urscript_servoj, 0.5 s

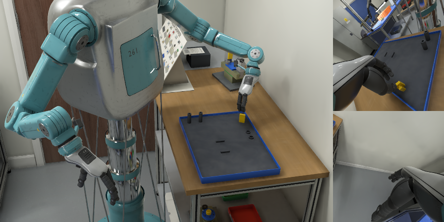R joints -22 29 46 124 53 -83 -15, 287 -482 1093, 0 0 -100, 100 0 0, 96, tips 15 -12 123, 21 106 124, 4 106 125. L joints 16 47 -19 73 88 -76 -89, 379 368 947, 0 0 -100, -16 99 0, 20, tips 15 -29 125, 24 -64 126, 6 -64 125. Torso joints 513. Base. Camera 910 -1150 1888, -44 73 -52, 86 51 -1
servoj([-0.3879, 0.5054, 0.8020, 2.1586, 0.9220, -1.4505, -0.2602]) # right
rq_move(0) # right
set_thumb([0.015, -0.012, 0.123]) # right
set_index([0.021, 0.106, 0.124]) # right
set_middle([0.004, 0.106, 0.125]) # right
servoj([0.2749, 0.8148, -0.3393, 1.2723, 1.5304, -1.3195, -1.5539]) # left
rq_move(201) # left
set_thumb([0.015, -0.029, 0.125]) # left
set_index([0.024, -0.064, 0.126]) # left
set_middle([0.006, -0.064, 0.125]) # left
set_torso([0.513])
set_base([0.000, 0.000, 0.0000])

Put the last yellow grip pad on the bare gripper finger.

servoj([0.2749, 0.8122, -0.3397, 1.2685, 1.5275, -1.3167, -1.5559]) # left
rq_move(200) # left
set_thumb([0.015, -0.030, 0.125]) # left
set_middle([0.007, -0.065, 0.126]) # left
